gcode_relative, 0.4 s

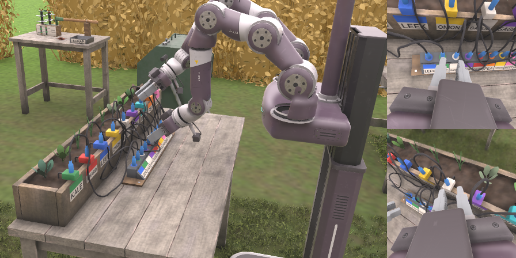R 618 -57 223, 64 47 -60, 59 -81 0, 23. L 512 116 139, 73 -15 -67, -20 -98 0, 23. Base. Camera 151 1338 716, 16 -91 -39, -98 -20 5

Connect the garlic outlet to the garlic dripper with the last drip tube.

T1 G91 G1 X-14.2 Y-26.6 Z33.7
T2 G91 G1 X-16.2 Y20.3 Z35.8
